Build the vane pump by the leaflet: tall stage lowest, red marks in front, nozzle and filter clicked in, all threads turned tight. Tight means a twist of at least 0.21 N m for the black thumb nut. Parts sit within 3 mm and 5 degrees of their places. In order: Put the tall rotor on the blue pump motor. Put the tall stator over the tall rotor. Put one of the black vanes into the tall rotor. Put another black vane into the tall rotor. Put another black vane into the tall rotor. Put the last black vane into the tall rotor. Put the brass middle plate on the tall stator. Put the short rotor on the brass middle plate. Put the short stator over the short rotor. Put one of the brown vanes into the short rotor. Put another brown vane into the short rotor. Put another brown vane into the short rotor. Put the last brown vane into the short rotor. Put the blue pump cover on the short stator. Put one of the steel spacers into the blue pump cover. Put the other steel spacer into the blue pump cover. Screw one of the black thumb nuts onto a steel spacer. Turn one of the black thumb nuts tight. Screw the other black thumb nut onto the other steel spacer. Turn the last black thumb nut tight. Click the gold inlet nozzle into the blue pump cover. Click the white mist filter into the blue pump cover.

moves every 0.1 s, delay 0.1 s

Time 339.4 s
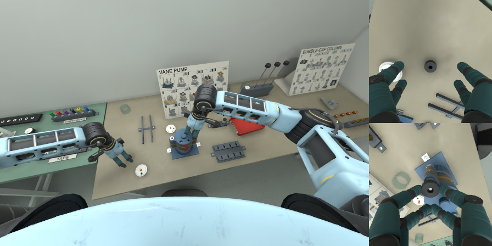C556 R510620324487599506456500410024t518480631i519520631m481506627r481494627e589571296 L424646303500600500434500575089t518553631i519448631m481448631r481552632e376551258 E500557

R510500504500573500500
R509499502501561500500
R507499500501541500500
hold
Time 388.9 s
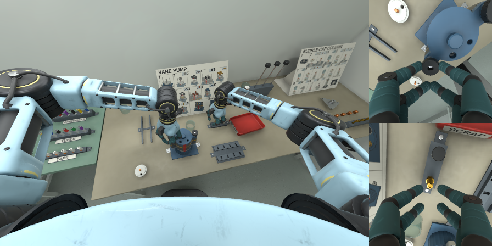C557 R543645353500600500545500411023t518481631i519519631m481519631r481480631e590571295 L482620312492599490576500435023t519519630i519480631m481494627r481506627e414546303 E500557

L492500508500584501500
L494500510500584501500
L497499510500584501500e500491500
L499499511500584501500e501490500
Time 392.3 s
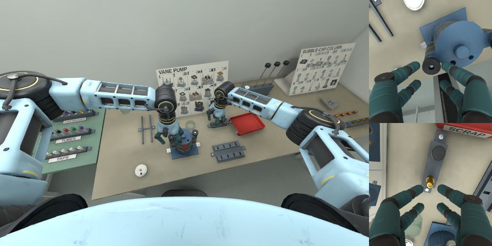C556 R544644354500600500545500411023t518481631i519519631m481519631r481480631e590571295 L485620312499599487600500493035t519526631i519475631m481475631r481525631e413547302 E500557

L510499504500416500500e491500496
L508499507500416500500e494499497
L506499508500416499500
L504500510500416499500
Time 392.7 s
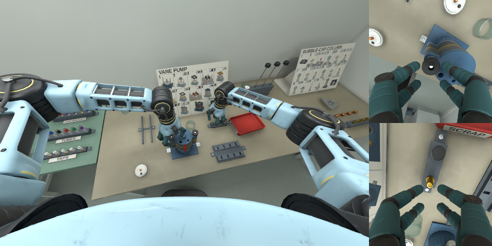C556 R544644354500600500545500411023t518481631i519519631m481519631r481480631e590571295 L488620313510599491569500572035t519526631i519475631m481475631r481525631e410548301 E500557

L502500510500416499500
L500500510500416500500
L497499510500416500500e502500501
L495499509500416500500
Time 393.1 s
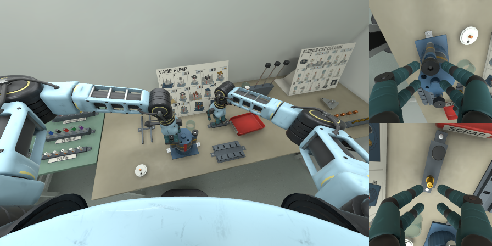C556 R544644354500600500545500411023t518481631i519519631m481519631r481480631e590571295 L489620317513599502489500599035t519526631i519475631m481475631r481525631e409548300 E500557

L493499508501417500500
L493499506501426499500
L493499504501439499500
L495500501500459499500
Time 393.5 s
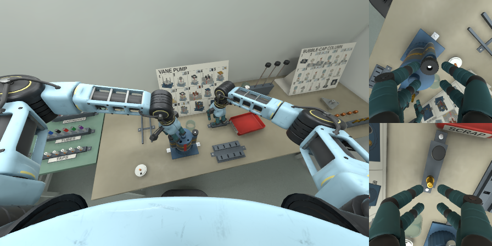C556 R544644354500600500545500411023t518481631i519519631m481519631r481480631e590571295 L487620320507599511418500557035t519526631i519475631m481475631r481525631e410548301 E500557

L497500500
hold
hold
hold
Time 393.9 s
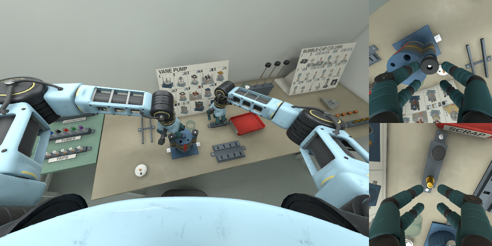C556 R544644354500600500545500411023t518481631i519519631m481519631r481480631e590571295 L486620320504599513403500525035t519526631i519475631m481475631r481525631e410549301 E500557

hold
L500499499500503500500t500495500i500506500m500505500r500495500
L501499499500508500500t500498500i500502499m500501500r500499500
L502500498500519500500t500495499i500509498m500508498r500492498
L504500497500532500500t500492498i500515495m500514496r500486496e500495500
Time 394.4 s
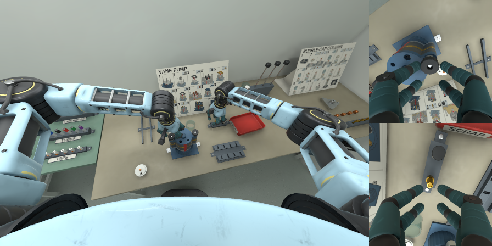C556 R544644354500600500545500411023t518481631i519519631m481519631r481480631e590571295 L486620320504599513404500527030t519523631i519477631m481477631r481523631e410549301 E500557

L505500495500550500500t500489496i500520493m500519493r500481493
L506500493501565500500t500491497m500514495r500486495
L505500491501576500500t500489497i500520493m500511496r500489496
L504499489500582500500m500505499
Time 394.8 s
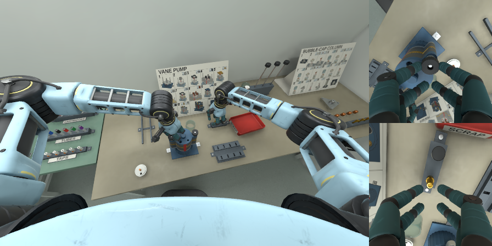C556 R544644354500600500545500411023t518481631i519519631m481519631r481480631e590571295 L488620319509599510423500564024t519520629i519479630m481492626r481508626e409548301 E500557

L502499488500584500500i500520493r500496499
L500499487500584500500e502497501
L497500487500584500500e504497502
L495500488500584500500e505495503
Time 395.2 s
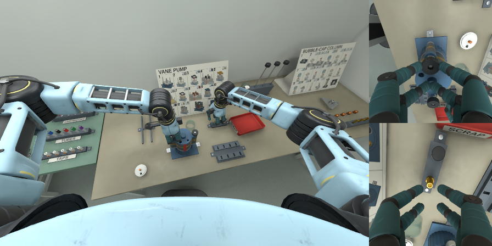C556 R544644354500600500545500411023t518481631i519519631m481519631r481480631e590571295 L489620316513599500497500600024t519520630i519480631m481493626r481506626e409548301 E500557

L492500489500585500500
L490500490500585500500
L489500493499585500500
L487500495499585500500
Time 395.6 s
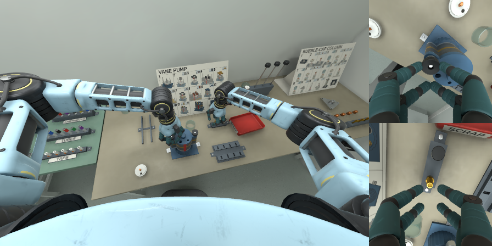C556 R544644354500600500545500411023t518481631i519519631m481519631r481480631e590571295 L488620313509599490575500567024t519520630i519480630m481494626r481506626e411547302 E500557

L487500498499584500500
L487500500500584500500
L488500502500584500500e510493505
L489500505500584500500
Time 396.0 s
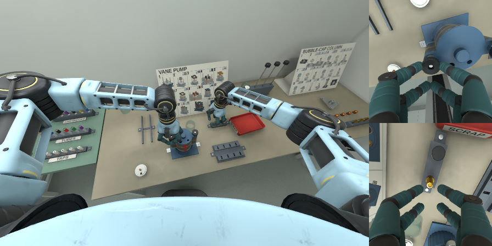C556 R544644354500600500545500411023t518481631i519519631m481519631r481480631e590571295 L484620312498599486599500485024t519521630i519481630m481494626r481506626e413547303 E500557

L490499507500584501500
L492499508500584501500t499487496m500504498
L494500509500584501500
L497500510500584501500
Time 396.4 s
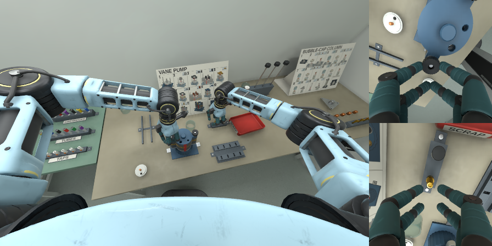C556 R544644354500600500545500411023t518481631i519519631m481519631r481480631e590571295 L481621314488599493552500415024t519521630i519481630m481494626r481506626e415545304 E500557

L499500510500584500500
L501500510500584500500
L504500509500584500500e499491499
L506500508500583501500
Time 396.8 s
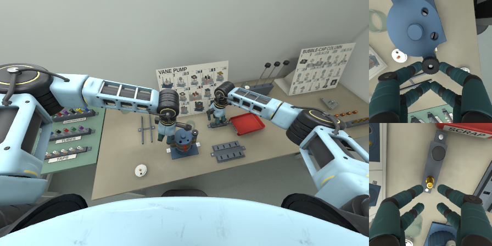C556 R544644354500600500545500411023t518481631i519519631m481519631r481480631e590571295 L481621317487599505468500405024t518520630i519480631m481494626r481506626e416543304 E500557

L506499506500574501500
L506500504500561500500
L504500502500541500500
hold
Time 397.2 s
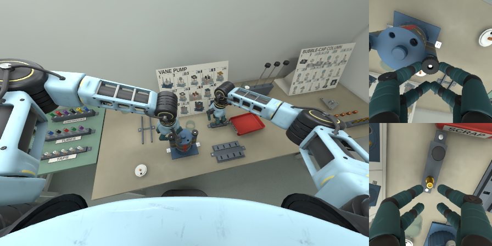C556 R544645354500600500545500411023t518481631i519519631m481519631r481480631e590571295 L483621320494599512410500457024t518520630i519480631m481494626r481506626e415541303 E500557

hold
hold
hold
hold
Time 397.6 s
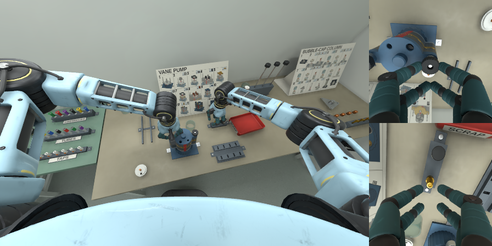C556 R544645354500600500545500411023t518481631i519519631m481519631r481480631e590571295 L484621320496599513403500475024t518519630i519480631m481494626r481506626e414541303 E500557

L498499499500497500500t500492497i500515495m500503499r500497499
L497499499500492500500t500497500i500505499m500501500r500499500
L496500498500480500500t500501500i500499500m500499500r500501500
L495500497500467500500t500503500i500497500m500497500r500503500
L493500495500449500500t500505500i500496500m500495500r500505500
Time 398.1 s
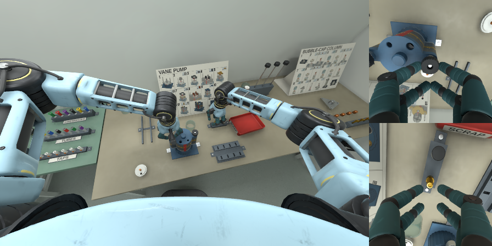C556 R544645354500600500545500411023t518481631i519519631m481519631r481480631e590571295 L484621320496599513405500469026t518520631i519478631m481493627r481507627e414541303 E500557

L492500493500435500500t500506500i500496499m500488502r500512502
L493499491500424500500t500503501m500486504r500514504
L494499489501419500500i500499500m500487504r500512504
L497499488501417500500r500508503e502507501
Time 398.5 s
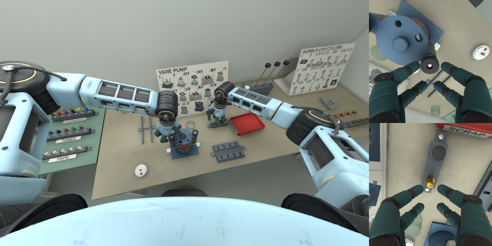C557 R544644354500600500545500411023t518481631i519519631m481519631r481480631e590571295 L482621319489599508438500421036t518526631i519474631m481484628r481516628e415543303 E500557

L499500487501416500500m500495501r500505501e503506501
L501500487500416500500i500501500e500505500
L503500488500416500500
L505500489500416500500
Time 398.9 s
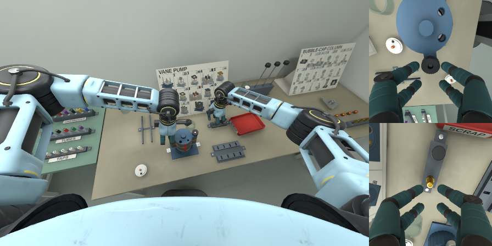C556 R544644354500600500545500411023t518481631i519519631m481519631r481480631e590571295 L481621315487599498520500402036t518525631i519474631m481476631r481524631e416544304 E500557

L507500491500416500500
L509500493500416500500
L510499495500416500500
L511499497500416500500e491504496
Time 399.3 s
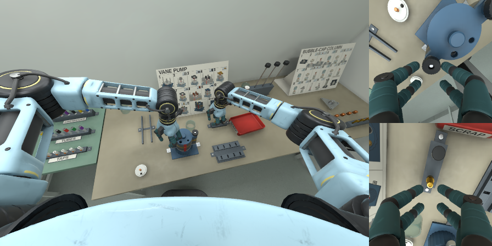C556 R544644354500600500545500411023t518481631i519519631m481519631r481480631e590571295 L483621312493599488588500452035t518525631i519474631m481475631r481525631e414547303 E500557

L511499499500416500500e491501496
L511499502500416500500e491501496
L510500505500416500500e494501497
L508500507500416499500
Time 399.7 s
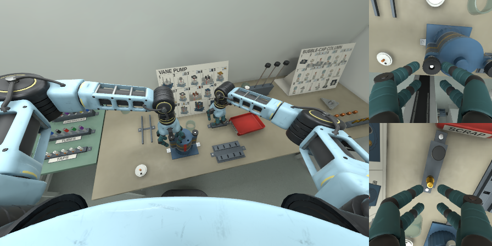C556 R544645354500600500545500411023t518481631i519519631m481519631r481480631e590571295 L487621312505599488593500537035t518525631i519474631m481475631r481525631e412548302 E500557

L506500508500416499500
L504499509500416499500
L502499510500416499500
L500499510500416500500e500501500
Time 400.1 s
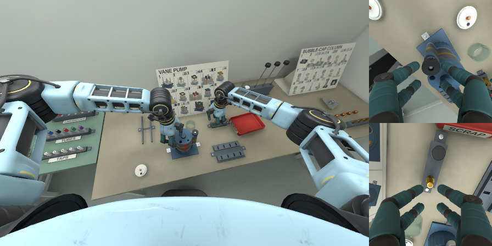C556 R544644354500600500545500411023t518481631i519519631m481519631r481480631e590571295 L489620315513599496531500595035t518525631i519474631m481475631r481525631e409548301 E500557

L497500510500416500500e503502501
L495500509500416500500e504500502
L493500508500418499500
L493499506501426499500
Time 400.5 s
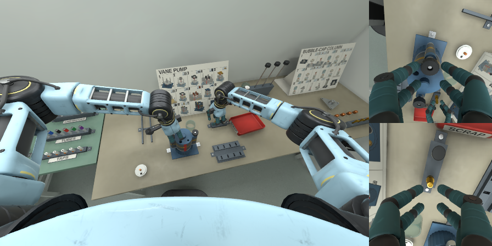C556 R544644354500600500545500411023t518481631i519519631m481519631r481480631e590571295 L489621318511599507447500585035t518525631i519474631m481475631r481525631e409549301 E500557

L493499504501439500500
L495499502501459500500
hold
hold
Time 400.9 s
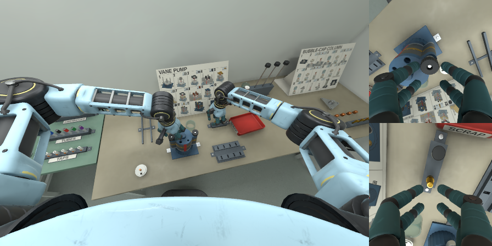C556 R544644354500600500545500411023t518481631i519519631m481519631r481480631e590571295 L486621320504599513405500532035t518525631i519474631m481475631r481525631e410550301 E500557

hold
hold
hold
L500500499500503500500t500494499i500506500m500505500r500495500
L501500498500507500500i500511500m500510500r500490500
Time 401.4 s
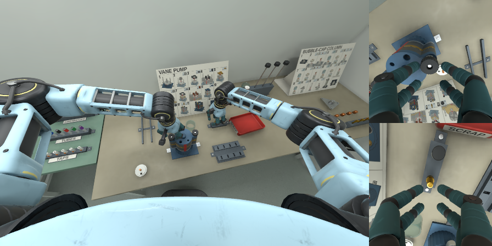C556 R544644354500600500545500411023t518481631i519519631m481519631r481480631e590571295 L486621320503599514403500524035t518525631i519474631m481475631r481525631e411550301 E500557

L502500498500519500500t500494500
L504500497500532500500t500496500i500499500m500504500r500496500
L505500495500550500500t501500500i500503499
L506500493500566500500t500495498i500511496m500506498r500494498e498494499
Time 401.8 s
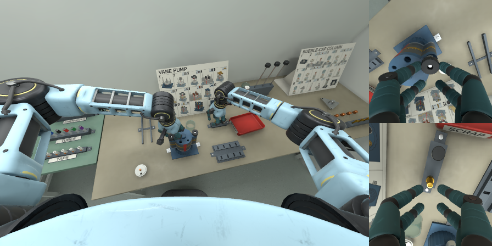C556 R544644354500600500545500411023t518481631i519519631m481519631r481480631e590571295 L487621320505599513408500538026t518520631i519478632m481483631r481517631e410550301 E500557

L506500491500576500500t500491496i500520493m500513495r500487495
L505499490500581500500t500487495i500523491m500517492r500483492
L504499489500583500500m500513494r500487494
L502499488500584500500t500487496i500522492
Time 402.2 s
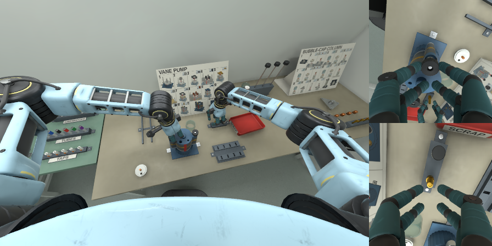C556 R544644354500600500545500411023t518481631i519519631m481519631r481480631e590571295 L489621318512599506455500589024t519519630i519479631m481493627r481507627e409549301 E500557

L499499487500585500500
L497499487500585500500
L494499488500584500500e508497504
L492499490499584500500e507495504
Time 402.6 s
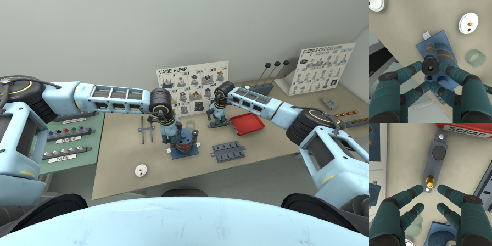C557 R544644354500600500545500411023t518481631i519519631m481519631r481480631e590571295 L489621314512599495540500592023t519520631i519480631m481494626r481506626e410548301 E500557

L490499492499584500500
L489499493499585500500
L488499496500585500500
L487499498500585500500
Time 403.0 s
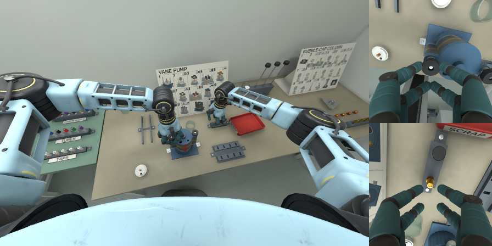C557 R544644354500600500545500411023t518481631i519519631m481519631r481480631e590571295 L486621312504599487596500529023t519520631i519481631m481494626r481506626e412547302 E500557

L488499501500584500500
L488499503500584500500
L490499505500584501500e509492503
L491499507500584501500e507491503
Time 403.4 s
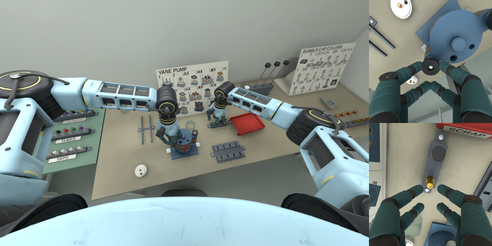C557 R544645353500600500545500411023t518481631i519519631m481519631r481480631e590571295 L483621312493599489583500445024t519520631i519481631m481494626r481506626e414547303 E500557

L493499509500584501500e505491502
L495499510500585501500t499486495i501521492e502492501
L497500510500585500500i501521492e501492500
L500499510500585500500i502521491
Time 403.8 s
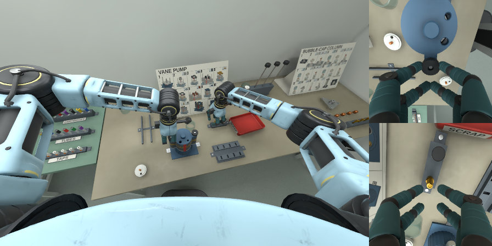C557 R543644354500600500545500411023t518481631i519519631m481519631r481480631e590571295 L481621315486599498511500401024t519520631i519480631m481494626r481506626e416544304 E500557

L502500509501584500500i502521491
L504499509501582500500i502522491
L504499507501573500500i502522491
L504499505501561500500i502522491
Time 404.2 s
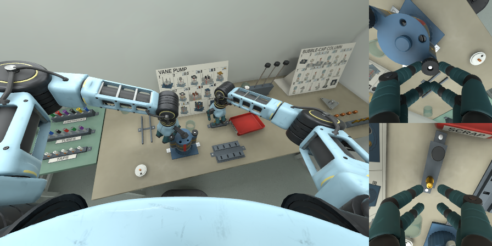C556 R544645354500600500545500411023t518481631i519519631m481519631r481480631e590571295 L482621319490599509431500428024t519519630i519480632m481494626r481506626e415542304 E500557

L503499503501541500500i502522491
Li502522491
Li502522491
Li502522491
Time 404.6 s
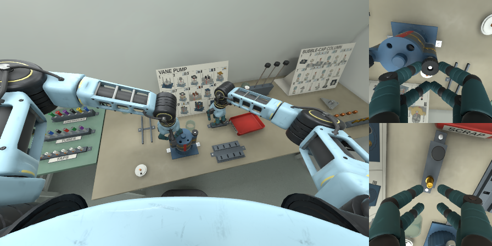C556 R544645354500600500545500411023t518481631i519519631m481519631r481480631e590571296 L484621320496599513404500472024t519519630i519480632m481494626r481506626e414541303 E500557

Li502522491
Li502522491
L498499501t500490497i502517494m500505498r500495498
L498499501500497500500t500497499i501506498m500502499r500498499
L497499501500493500500t500501500i500499500m500499500r500501500
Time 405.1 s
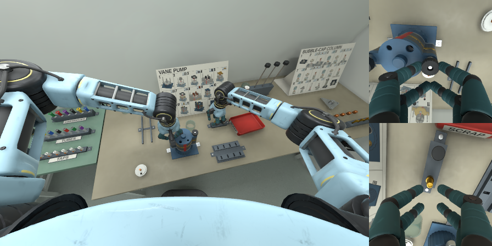C556 R544645354500600500545500411023t518481631i519519631m481519631r481480631e590571296 L484621320497599513403500475024t519519630i519479632m481494626r481506626e414541303 E500557

L496499500500481500500t500503500i500497500m500497500r500503500
L494499499501468500500t500505500i500496500m500495500r500505500
L493500496501449500500t500507500i500496499m500488502r500512502
L493500493500434500500t500504500m500486503r500514503e507503503
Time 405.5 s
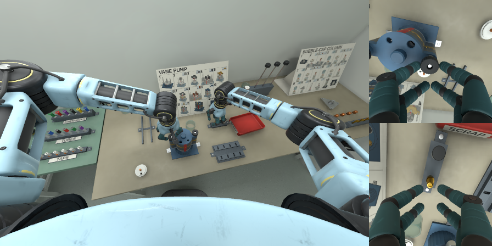C557 R544645354500600500545500411023t518481631i519519631m481519631r481480631e590571295 L483621320494599512410500457032t519523631i519475632m481490627r481510627e415541303 E500557

L493500490500424500500i500499500m500487504r500513504e506505502
Re499499502 L494499489500419500500t499499500m500491503r500509503
L496499488500417501500i500501500
L498498488500417501500m500497501r500503501
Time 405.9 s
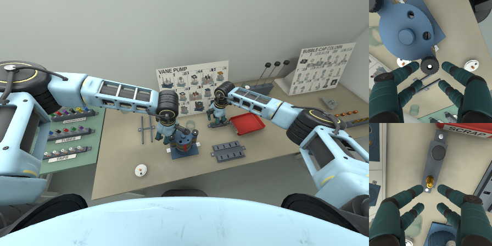C556 R544644354500600500545500411023t518481631i519519631m481519631r481480631e590571295 L481621317487599505466500406036t519526631i519474631m481477630r481523630e416542304 E500557

L501500488500416500500
L503500488501416500500
L506500489500416500500
L508500490500416500500
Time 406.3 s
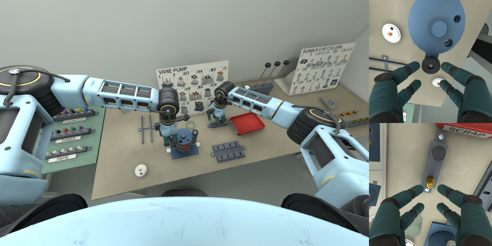C556 R544644354500600500545500411023t518481631i519519631m481519631r481480631e590570296 L481621314488599493550500413035t518525631i519474631m481475631r481525631e416544304 E500557

L509500493500416500500
L510500495500416500500
L511499497500416500500e491503496
L511499499500417500500e491501496
